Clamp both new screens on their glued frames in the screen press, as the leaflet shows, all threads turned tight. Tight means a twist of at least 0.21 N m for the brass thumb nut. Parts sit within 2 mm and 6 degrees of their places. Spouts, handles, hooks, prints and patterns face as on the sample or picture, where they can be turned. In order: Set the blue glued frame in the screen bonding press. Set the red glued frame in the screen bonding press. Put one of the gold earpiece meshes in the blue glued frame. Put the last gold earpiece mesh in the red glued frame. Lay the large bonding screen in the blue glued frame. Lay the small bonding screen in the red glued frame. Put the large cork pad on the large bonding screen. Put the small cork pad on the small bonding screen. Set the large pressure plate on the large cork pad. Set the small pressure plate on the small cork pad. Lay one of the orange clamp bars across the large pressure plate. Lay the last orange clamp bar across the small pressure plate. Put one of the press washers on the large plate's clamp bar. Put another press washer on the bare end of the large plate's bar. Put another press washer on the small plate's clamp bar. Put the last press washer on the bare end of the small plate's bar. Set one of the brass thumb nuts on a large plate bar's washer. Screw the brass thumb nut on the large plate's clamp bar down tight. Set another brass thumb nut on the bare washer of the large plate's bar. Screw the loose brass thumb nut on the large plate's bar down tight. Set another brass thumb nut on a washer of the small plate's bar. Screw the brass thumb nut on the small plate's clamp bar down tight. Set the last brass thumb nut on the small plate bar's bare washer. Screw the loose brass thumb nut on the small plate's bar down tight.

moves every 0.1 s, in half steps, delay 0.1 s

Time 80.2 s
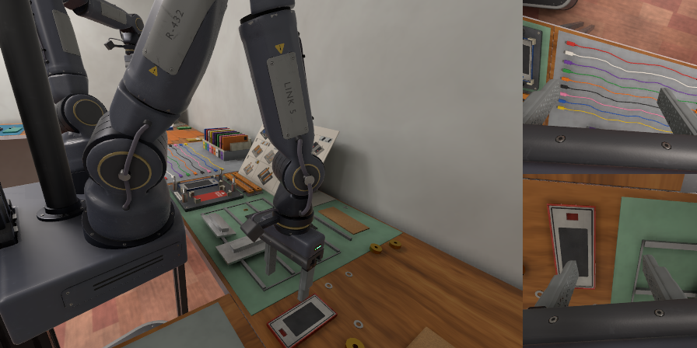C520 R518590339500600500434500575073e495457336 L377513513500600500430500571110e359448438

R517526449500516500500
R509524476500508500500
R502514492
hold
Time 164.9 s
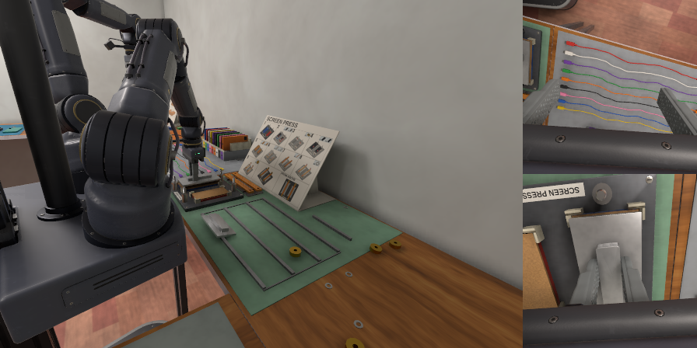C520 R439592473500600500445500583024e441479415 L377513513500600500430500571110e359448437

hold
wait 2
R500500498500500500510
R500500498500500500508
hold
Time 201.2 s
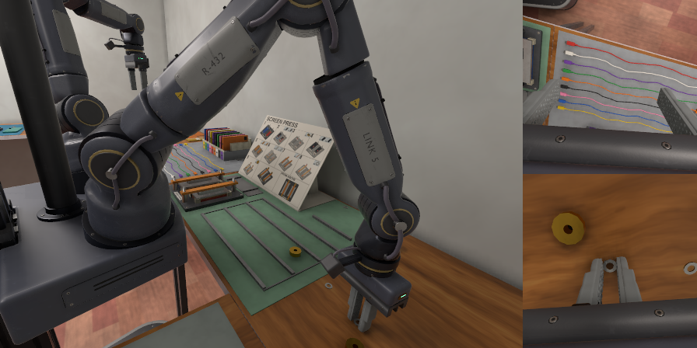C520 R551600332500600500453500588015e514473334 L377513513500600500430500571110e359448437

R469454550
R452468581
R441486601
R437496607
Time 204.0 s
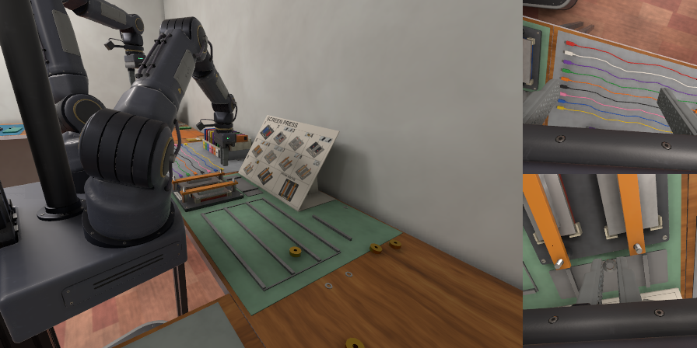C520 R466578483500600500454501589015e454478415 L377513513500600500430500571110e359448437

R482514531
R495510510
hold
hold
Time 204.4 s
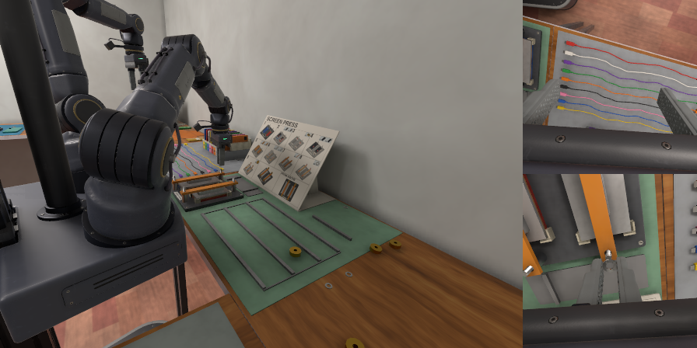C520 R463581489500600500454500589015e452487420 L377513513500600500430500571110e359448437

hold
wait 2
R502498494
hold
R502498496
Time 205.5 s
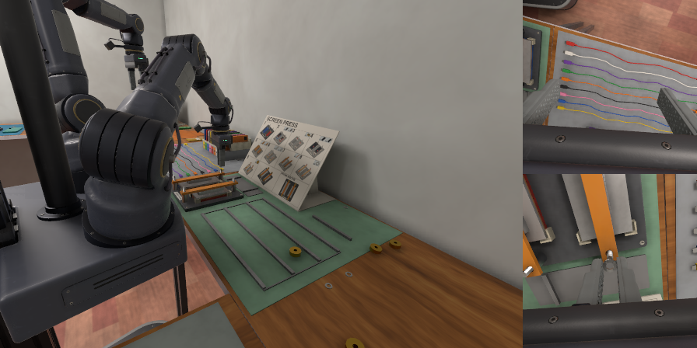C520 R463582489500600500454500589015e453486420 L377513513500600500430500571110e359448437

R500518498
R500518498
R500516496
R500514498
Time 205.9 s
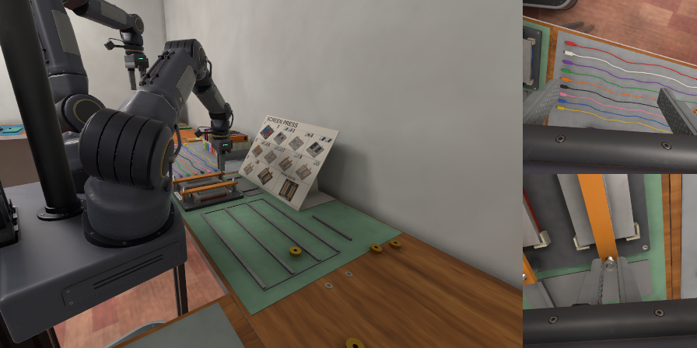C520 R463587489500600500454500589015e453489421 L377513513500600500430500571110e359448437

R500512498
hold
hold
hold
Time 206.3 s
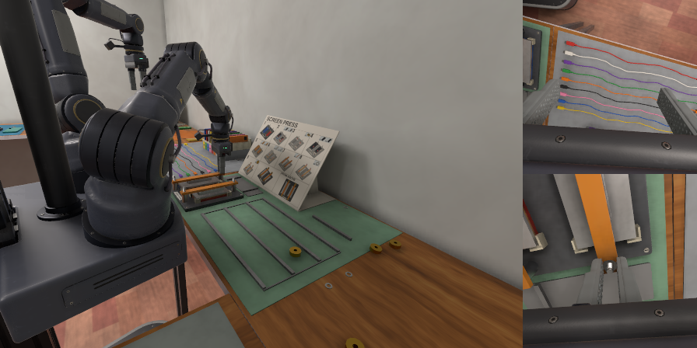C520 R463589489500600500454500589015e453490422 L377513513500600500430500571110e359448437

R500500496500500500507
hold
hold
R500498498
hold
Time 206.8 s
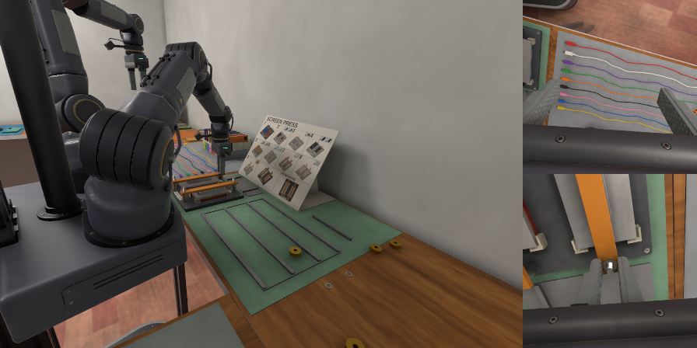C520 R463589489500600500454500589022e453490422 L377513513500600500430500571110e359448437

hold
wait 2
R502486496
R506472492500498500503
R519456479
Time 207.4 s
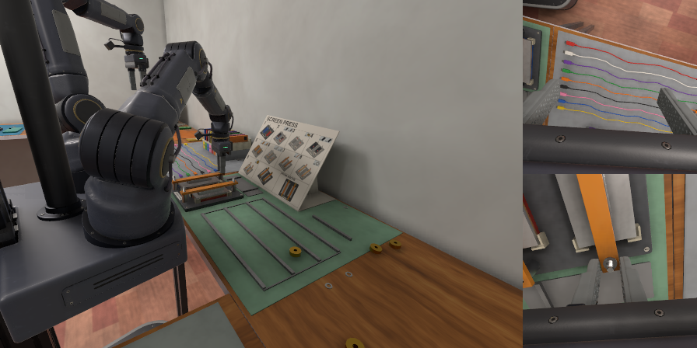C520 R463587489500600500454500589022e453490421 L377513513500600500430500571110e359448437

R536452462502496498500
R561468441504492494500
R578490424504488492500
R590502415506486492500
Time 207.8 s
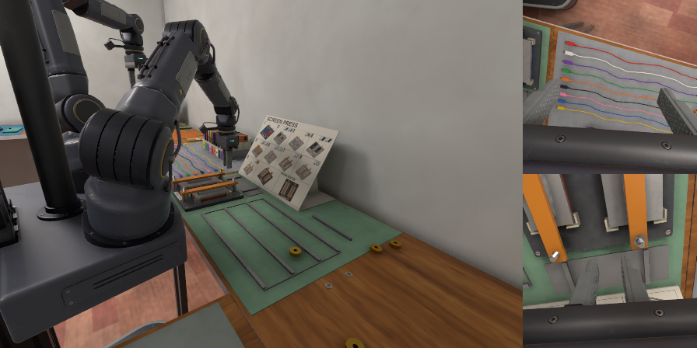C520 R473580479503600502450500586025e456480415 L377513513500600500430500571110e359448437

R592504415507484490500
R594506415507482488500
R596506415507480488500
R596506419509480488500
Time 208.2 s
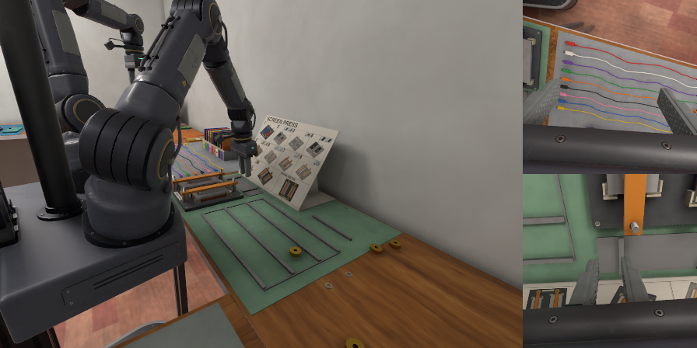C520 R492581462510599508439500580025e465469406 L377513513500600500430500571110e359448437

R600506421509480488500
R598506425511478489500
R598506429511478489500
R605506431513478487500
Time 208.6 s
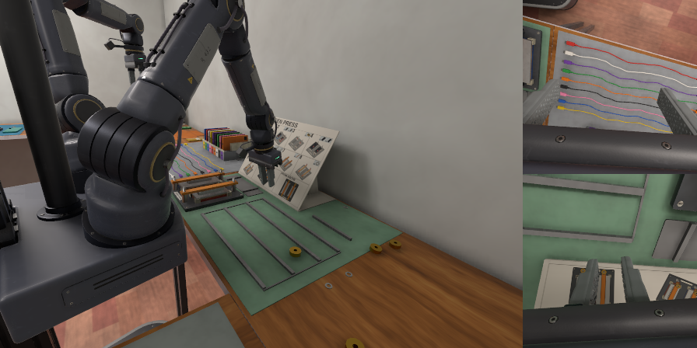C520 R513583445516597518427499569025e478464395 L377513513500600500430500571110e359448437

R605506437513478489500
R611506440513478489500
R611506448514478491500
R616506458514480491500
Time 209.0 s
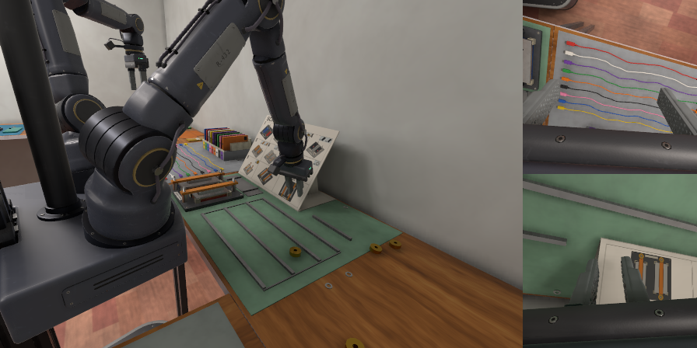C520 R536585433520593530417500556025e496465380 L377513513500600500430500571110e359448437

R621506470514480491500
R620506494512480493500
R617506518512482493500
R605506549512486495500
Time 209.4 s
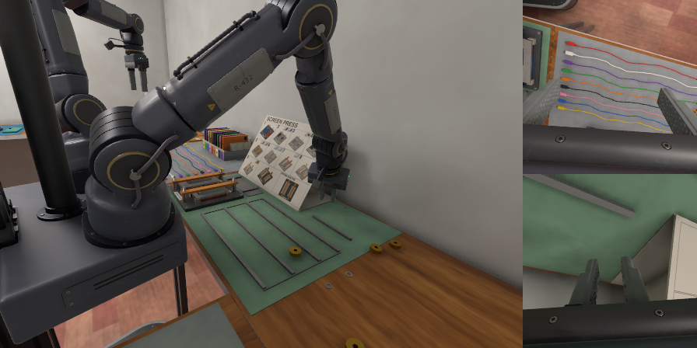C520 R561586429519589541410500543025e515476361 L377513513500600500430500571110e359448437

R588508570510488495500
R568522573508490496500
R545538558506492498500
R522540533
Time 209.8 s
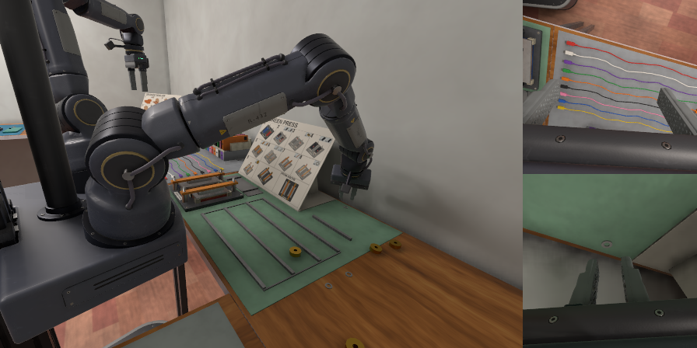C520 R579590442518586548406500535025e526494362 L377513513500600500430500571110e359448437

R507532514
R500518504
hold
R498500498
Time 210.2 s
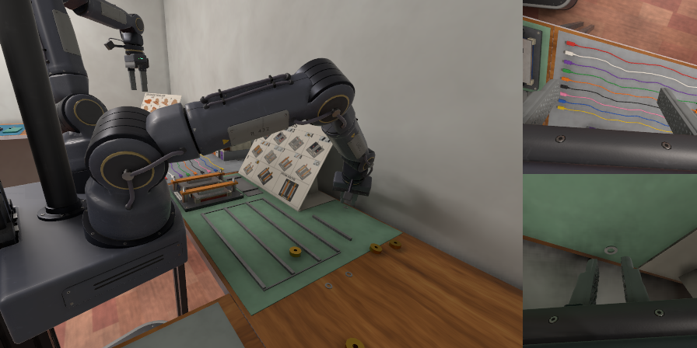C520 R581596445517585549406500534025e528503366 L377513513500600500430500571110e359448437

hold
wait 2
R498498500
R496498500
hold
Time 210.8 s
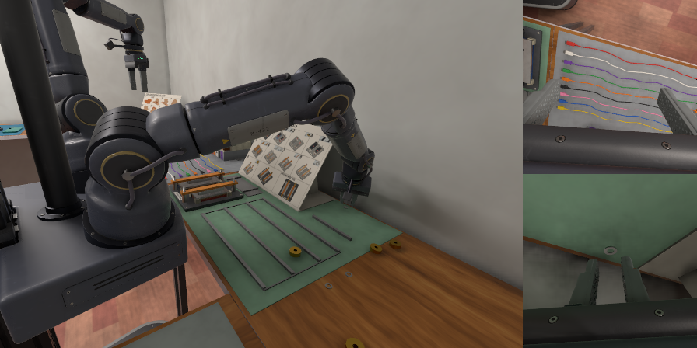C520 R581596446518585549406500534025e528503366 L377513513500600500430500571110e359448437

hold
hold
R500504502
R500512506
R500516508
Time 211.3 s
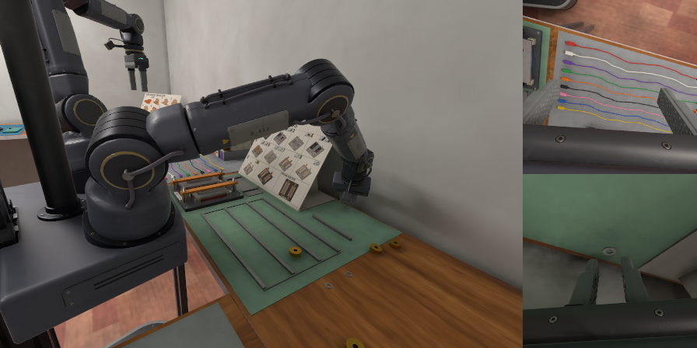C520 R581597446518585549406500534025e528503367 L377513513500600500430500571110e359448437

R502516508
R502512506
R500508504
hold
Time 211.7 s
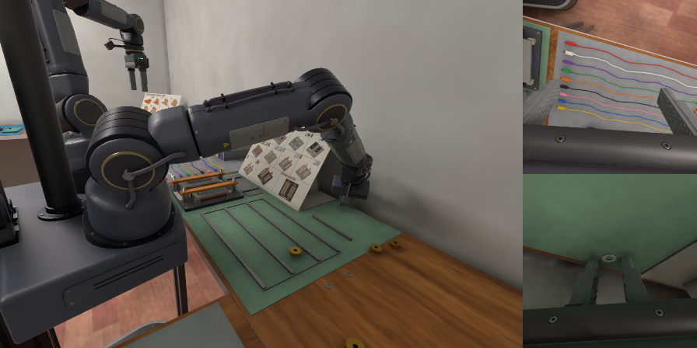C520 R582600448517585549406500534025e529507369 L377513513500600500430500571110e359448437

R498500500
R498500500500500500489
hold
hold
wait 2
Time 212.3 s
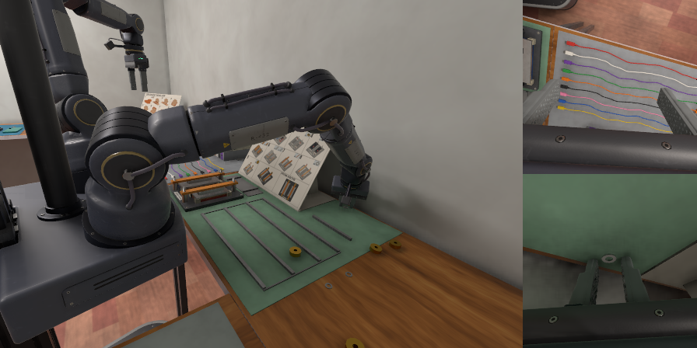C520 R582600448518585549406500534021e529507369 L377513513500600500430500571110e359448437

hold
R500500498
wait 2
R495498490
R491496482
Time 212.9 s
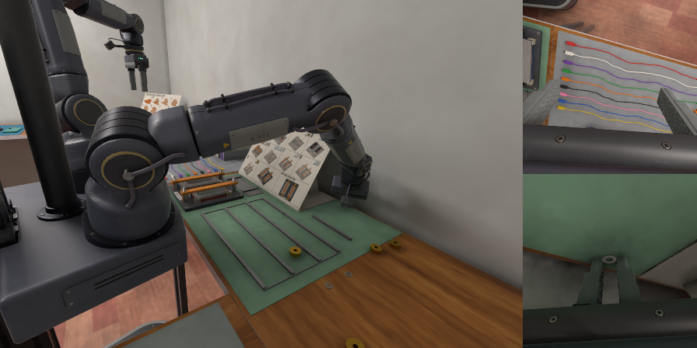C520 R582600448518585549406500534015e529507369 L377513513500600500430500571110e359448437

R487496473
R484496465
R482496459
R482496461
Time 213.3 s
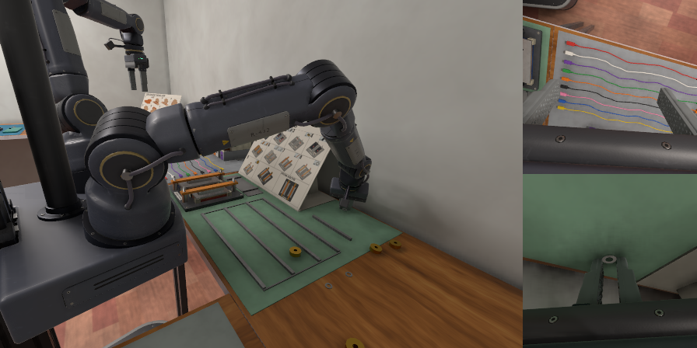C520 R579600442518585549406500534015e529504365 L377513513500600500430500571110e359448437

R482500467
R487502477
R493500486
R498498494500500500511
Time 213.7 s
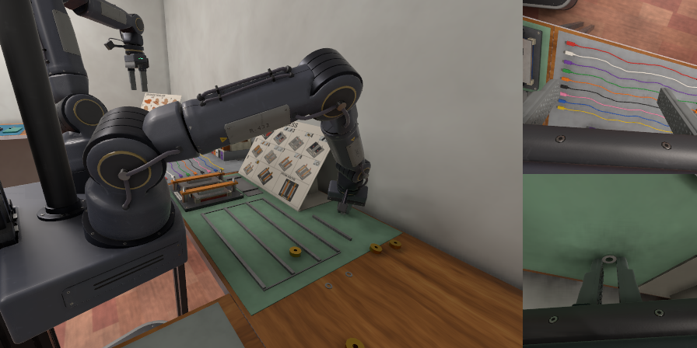C520 R576600436518585549406500534015e529500360 L377513513500600500430500571110e359448437

hold
hold
hold
hold
hold
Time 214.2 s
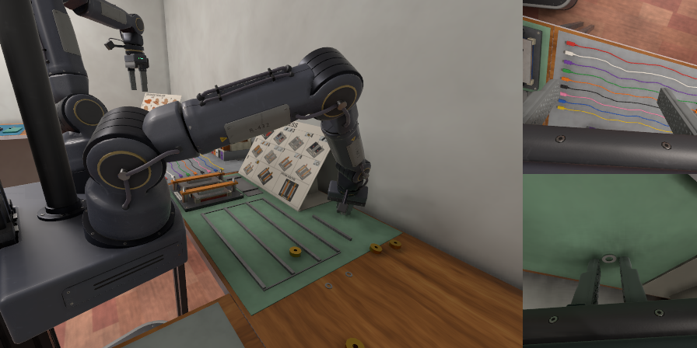C520 R576600436518585549406500534026e529499359 L377513513500600500430500571110e359448437

hold
hold
R498496498494504502500
R498492498486508507500
R500488498481512511500
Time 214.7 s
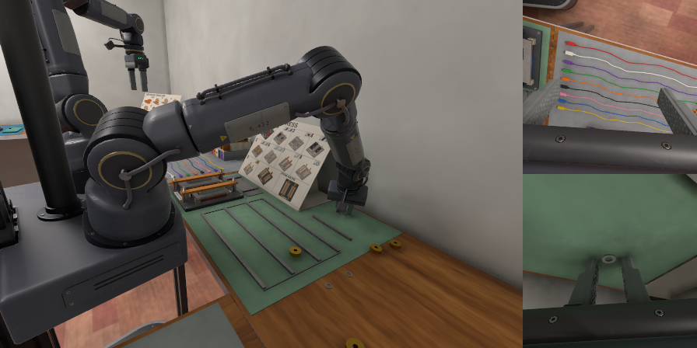C520 R575600436517587546407500536026e528499360 L377513513500600500430500571110e359448437

R500486496475516513500
R498486496471518514500
R498488496471520516500
R498492496471520516500
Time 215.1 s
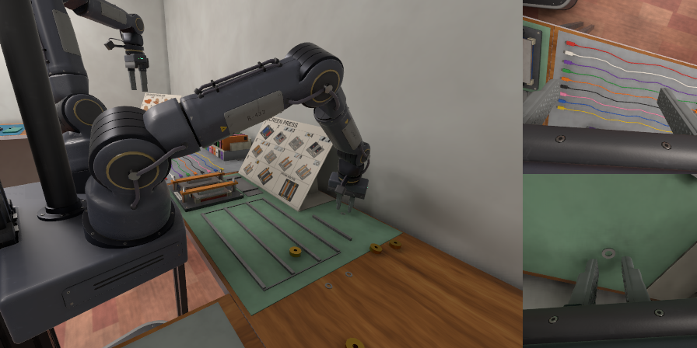C520 R575597435512595527412498547026e524496372 L377513513500600500430500571110e359448437

R498494494471518516500
R498496496475514513500
R498498496479512511500
R498498496484510509500
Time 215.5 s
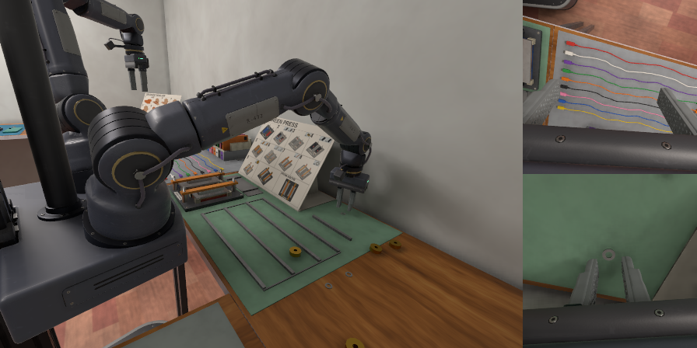C520 R575596435504600507418499558026e521501383 L377513513500600500430500571110e359448437

R498498498490508507500
R500500498494504502500
R498500498
hold
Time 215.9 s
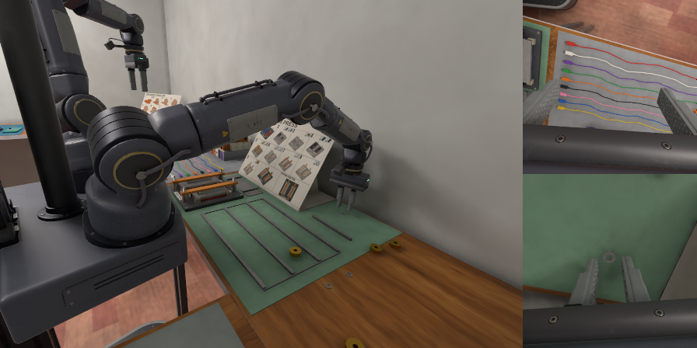C520 R575596435500600500421500562026e521507387 L377513513500600500430500571110e359448437

hold
R500498498
hold
hold
R502498496
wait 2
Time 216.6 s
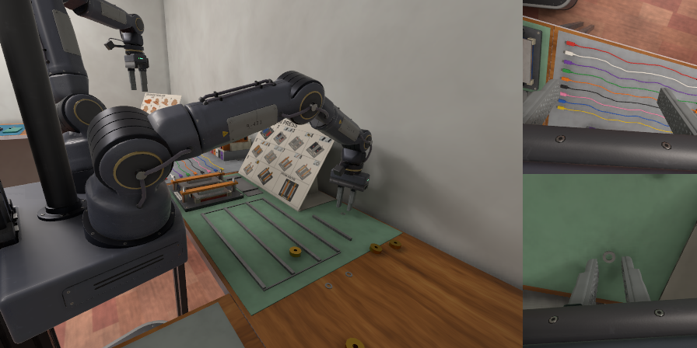C520 R575596435500600500421500562026e521507387 L377513513500600500430500571110e359448437

hold
R498506498
R498514498
R498520496
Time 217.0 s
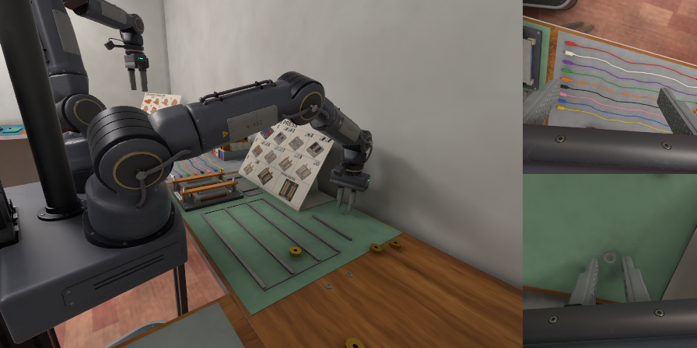C520 R575597434500600500421500562026e521507387 L377513513500600500430500571110e359448437

R498520496
R498516498
R498512498
hold
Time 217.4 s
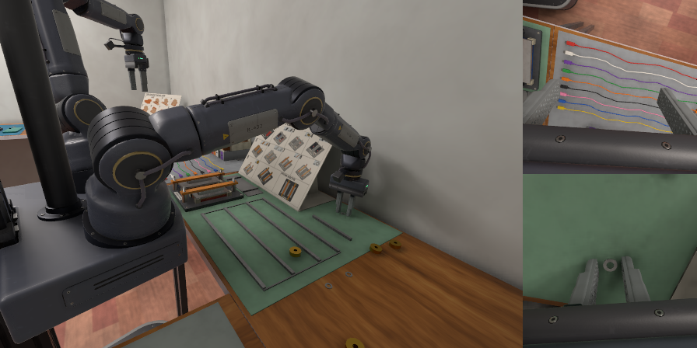C520 R575601434500600500421500562026e521509387 L377513513500600500430500571110e359448437

hold
hold
R498502498500498500488
hold
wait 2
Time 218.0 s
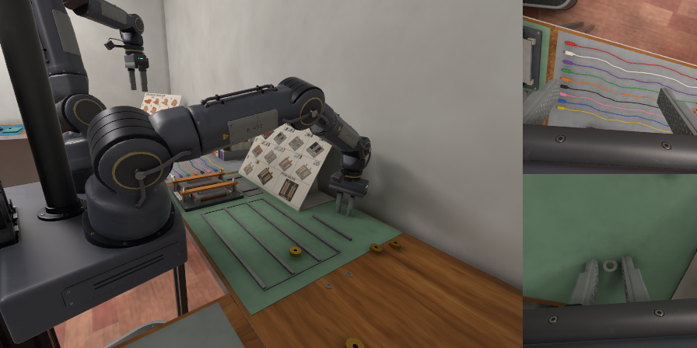C520 R575601434500600500421500561026e521510387 L377513513500600500430500571110e359448437

hold
hold
hold
R500502498500500500497
hold
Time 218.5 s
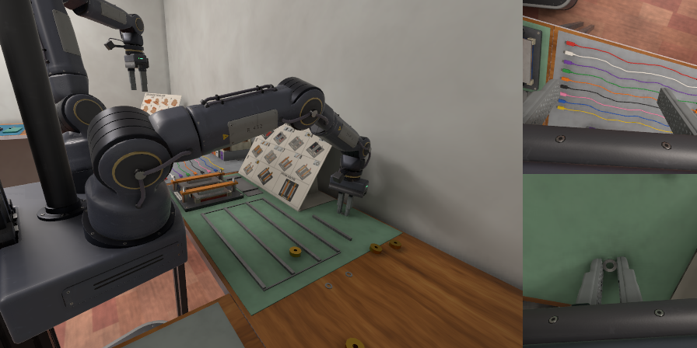C520 R575601434500600500421500561016e521510387 L377513513500600500430500571110e359448437

hold
hold
R496490494
R489476487
R472464465
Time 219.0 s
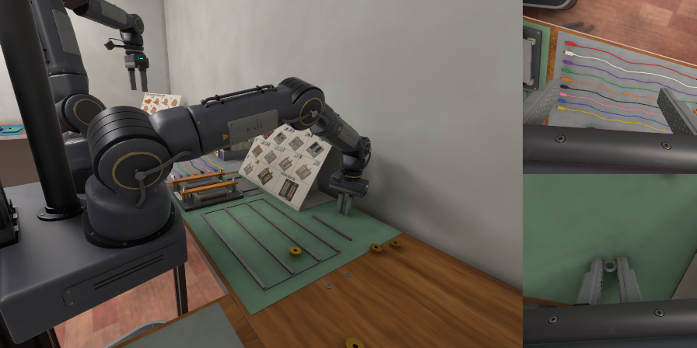C520 R575601434500600500421500561016e521509387 L377513513500600500430500571110e359448437

R453466444500502500500
R434472433
R423484436
R404488457500502502500
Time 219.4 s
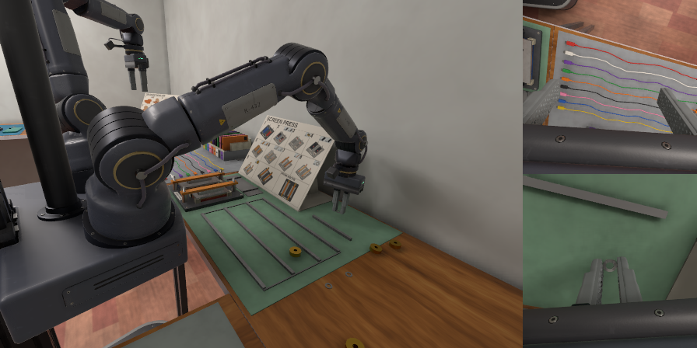C520 R566595424500600500421500562016e519492380 L377513513500600500430500571110e359448437

R385486480
R376486500500502500500
R378486510500504500500
R379486520
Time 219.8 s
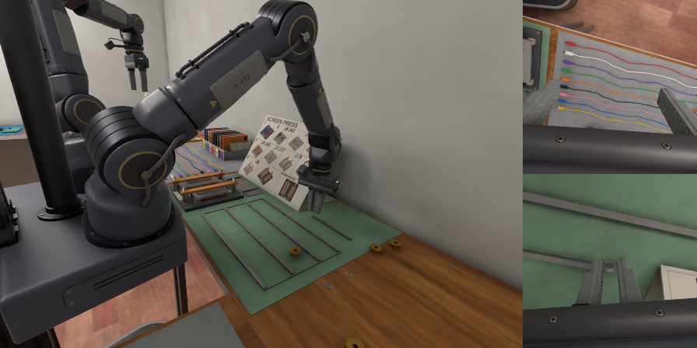C520 R543592420501600501422500563016e510476377 L377513513500600500430500571110e359448437

R381484524498502502500
R377484530498502502500
R381484532500504500500
R380486536500504500500
